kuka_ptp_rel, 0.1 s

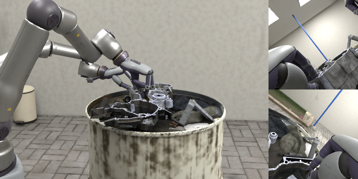R joints -5 17 117 -84 53 112, 539 -364 995, 9 -10 -99, 61 -78 13, 0, tips 16 46 137, 23 55 138, 6 37 94, -11 28 71. L joints -13 67 45 76 42 -107, 714 -127 942, 35 -63 -70, -32 62 -71, 4, tips 15 -43 136, 23 -61 138, 6 -66 138, -13 -70 133. Camera -396 -1260 1376, 68 69 -27, 71 -70 -1

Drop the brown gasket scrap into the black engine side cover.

R: PTP_REL {A1 1.38, A2 -0.20, A3 1.15, A4 0.49, A5 -0.15, A6 1.39}
R: GRIP(0.1)
L: GRIP(0.0)
